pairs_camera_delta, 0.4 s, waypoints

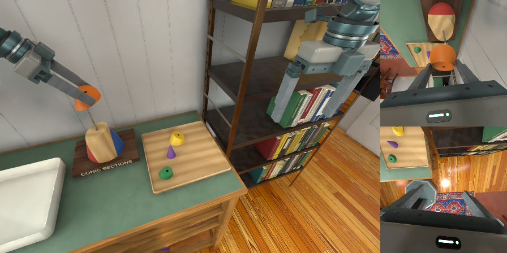R 280 -32 435, 0 74 67, 99 -9 10, 128. L -314 -101 540, 49 43 76, -47 -60 65, 77. Base. Camera 577, 0 -74 -67

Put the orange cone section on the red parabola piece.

R: position x=-1 y=+0 z=+0 | L: position x=-27 y=+12 z=+16 rotation rx=+0.5 ry=-1.9 rz=-3.1 grip=-13 | base forward=+0 left=+0 turn_left=+0.0
